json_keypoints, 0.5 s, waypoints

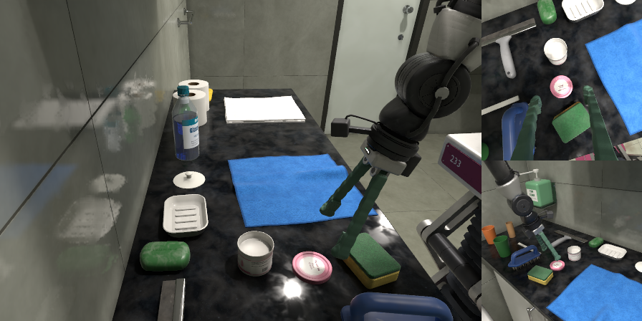R 493 121 92, 33 -4 -94, -13 -99 0, 88. Camera 692 536 461, -9 -87 -49, -100 9 2
{"arm": {"points": [453.1, 125.7, 205.5, 499.4, 174.6, 92.5, 485.7, 67.5, 92.1]}}

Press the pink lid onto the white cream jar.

{"arm": {"points": [455.1, 129.4, 194.3, 499.9, 179.9, 81.4, 487.4, 72.7, 80.1]}}
